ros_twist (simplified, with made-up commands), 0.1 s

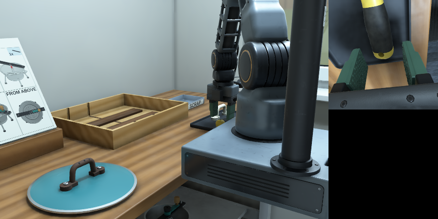R 289 -240 56, 0 -1 -100, -100 4 -1, 52. Base. Camera -207 797 368, 56 -79 -25, -81 -58 -1

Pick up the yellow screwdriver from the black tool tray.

twist: {linear: {x: -0.001, y: -0.024, z: -0.077}, angular: {x: 0.00, y: 0.00, z: 0.00}}
gripper: {position: 0.052}
cmd_vel: {linear: {x: 0.000, y: 0.000}, angular: {z: 0.00}}
